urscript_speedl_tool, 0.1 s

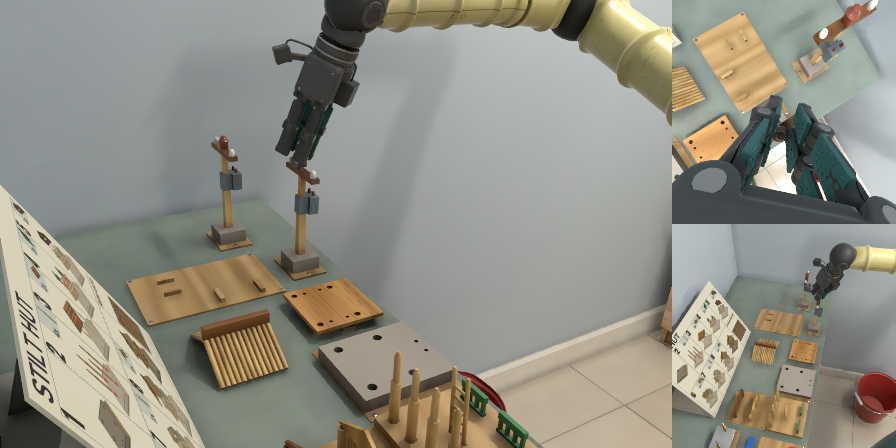R -54 309 958, -36 93 9, 32 3 95, 16. Camera 519, 1 42 91, 100 -2 0

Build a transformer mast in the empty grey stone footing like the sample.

speedl(in_tool([-0.004, 0.007, 0.014, 0.00, 0.00, 0.00]), a=5)
rq_move(255)
